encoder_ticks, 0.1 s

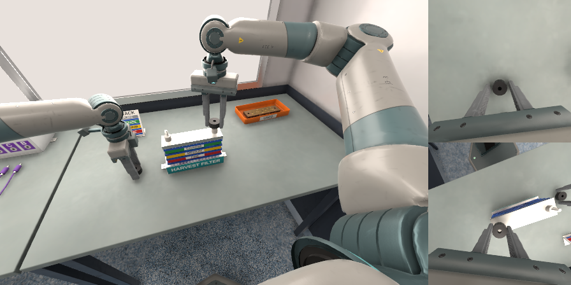R joints 109 47 -95 112 -74 94 -76, 545 -243 176, 0 0 -100, 63 78 0, 38. L joints 98 21 -106 97 96 -76 -27, 603 55 18, 0 0 -100, 98 -19 0, 53. Torso joints 589. Base. Head -26 43. Camera 130 -38 519, 65 -32 -69, -44 -90 0
3288,2585,973,3320,1200,3118,1178,38,3169,2284,840,3149,3144,1182,1741,53,589,0,0,2048,1750,2538

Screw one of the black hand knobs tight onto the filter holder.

3315,2583,934,3316,1210,3093,1598,29,3165,2282,838,3146,3142,1184,1739,33,590,0,0,2048,1751,2538
